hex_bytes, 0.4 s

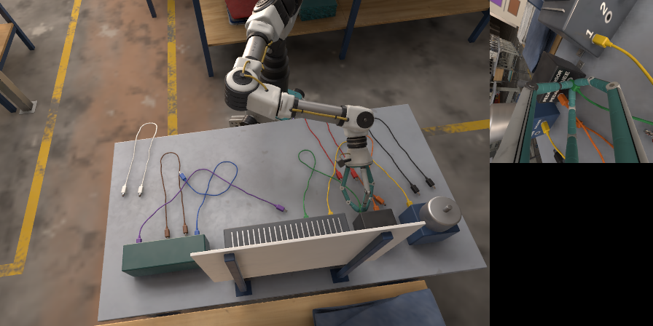R 322 978 363, 10 62 -78, -7 79 61, 7, tips 0 -3 196, 10 8 198, -11 8 198. Base. Camera 1039, -5 87 49, 100 6 0

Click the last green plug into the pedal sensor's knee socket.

7E97CE817800800800D3C8007EC802800800800800800800800800800
